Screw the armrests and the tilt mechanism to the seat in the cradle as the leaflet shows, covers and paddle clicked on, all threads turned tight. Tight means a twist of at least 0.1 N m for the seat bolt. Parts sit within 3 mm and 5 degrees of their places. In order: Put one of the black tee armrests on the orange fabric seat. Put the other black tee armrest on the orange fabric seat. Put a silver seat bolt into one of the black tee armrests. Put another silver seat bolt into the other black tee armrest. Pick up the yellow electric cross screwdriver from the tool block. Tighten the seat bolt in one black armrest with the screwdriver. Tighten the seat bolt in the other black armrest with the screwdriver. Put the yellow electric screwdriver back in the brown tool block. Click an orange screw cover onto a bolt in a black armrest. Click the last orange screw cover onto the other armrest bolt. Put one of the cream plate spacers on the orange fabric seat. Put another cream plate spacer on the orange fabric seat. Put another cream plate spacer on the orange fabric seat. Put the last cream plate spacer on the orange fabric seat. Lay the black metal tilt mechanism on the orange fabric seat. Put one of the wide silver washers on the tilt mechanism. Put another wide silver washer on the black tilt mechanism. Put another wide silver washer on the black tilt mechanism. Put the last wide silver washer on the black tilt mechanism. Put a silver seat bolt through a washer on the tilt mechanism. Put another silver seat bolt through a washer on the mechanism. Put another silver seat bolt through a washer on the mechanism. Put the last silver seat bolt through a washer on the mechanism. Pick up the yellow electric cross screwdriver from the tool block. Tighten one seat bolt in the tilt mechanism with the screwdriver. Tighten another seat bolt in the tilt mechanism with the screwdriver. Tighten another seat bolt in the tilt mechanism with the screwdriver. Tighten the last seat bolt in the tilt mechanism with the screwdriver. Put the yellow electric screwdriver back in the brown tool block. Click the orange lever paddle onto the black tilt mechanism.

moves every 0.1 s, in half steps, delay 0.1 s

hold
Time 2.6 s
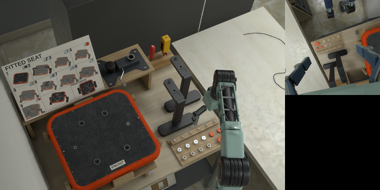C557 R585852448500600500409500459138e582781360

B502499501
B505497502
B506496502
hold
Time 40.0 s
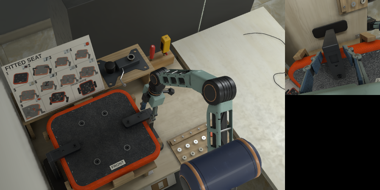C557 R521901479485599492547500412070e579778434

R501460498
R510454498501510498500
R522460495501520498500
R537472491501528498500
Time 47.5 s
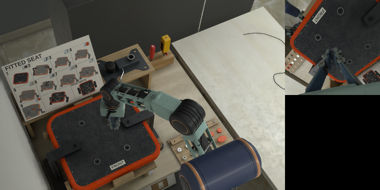C557 R481874448501600499400501508010e546769402

R397506474501512503500
R400512473499512502500
R402516474499514502500
R404522475501514503500
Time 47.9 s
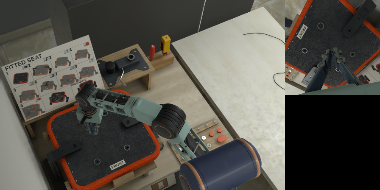C557 R459875442501600500402501518010e532779402

R420532478501512503500
R435538483501510503500
R460536490501506503500
R484530497501504503500
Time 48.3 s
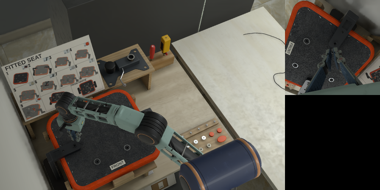C557 R441881437501600500404501528010e518792402

R496516498
R500504500
hold
hold
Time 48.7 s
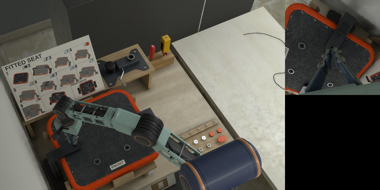C557 R438885436499600500404499529010e517794402

R500502500
R500508500
R501512498
R501512498
R500510500
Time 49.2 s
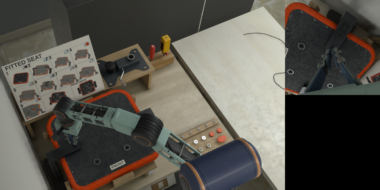C557 R439887436500600500404500529010e516794402

R500510500
R500512500
R500512500
R500512500
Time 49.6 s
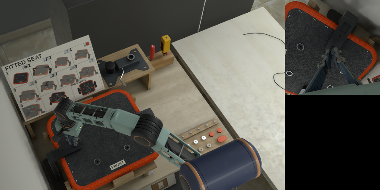C557 R439889436500600500404499529010e516795403

R500512500
R500512500
R500512500
R500510500
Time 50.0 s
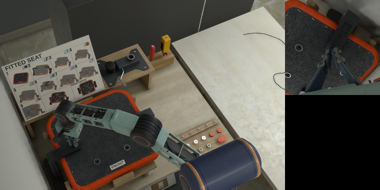C557 R439892436500600500404500529010e516795403

R500510500
R500510500
R500508500
hold
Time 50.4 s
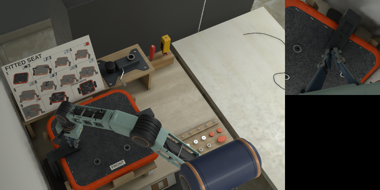C557 R439894436500600500404500529010e515796403

hold
hold
hold
hold
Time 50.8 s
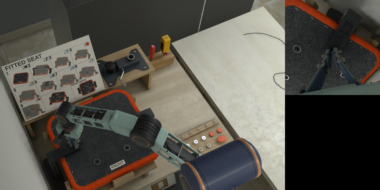C557 R439895436500600500404500529010e515796403

hold
R498500499
hold
hold
R498500499500500500516
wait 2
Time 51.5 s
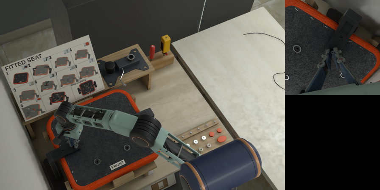C557 R439894436500600500404500529010e515797403

hold
hold
hold
hold
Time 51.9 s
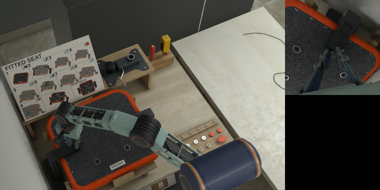C557 R438894436500600500404499529025e515797403

hold
R502500501
hold
R502500501
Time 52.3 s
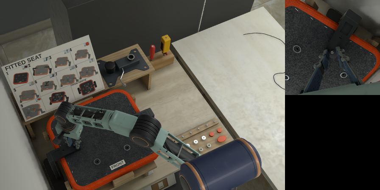C557 R439894436500600500404500529026e515796403

hold
hold
R509480504500502500500
R525460507500504500500
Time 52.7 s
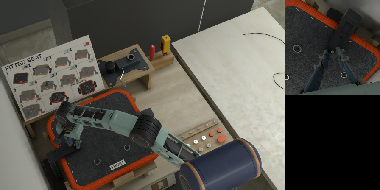C557 R439894436500600500404500529026e515796403

R556454517500510500500
R584464524498514499500
R596472530498514499500
R601480530500514500500
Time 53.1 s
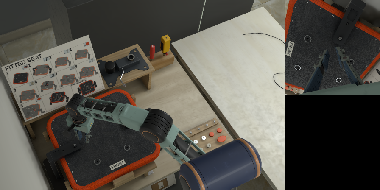C557 R453885440499600500407499537026e524786402

R603486531501514498500
R601490530499514497500
R603496531499514497500
R603498531498514499500
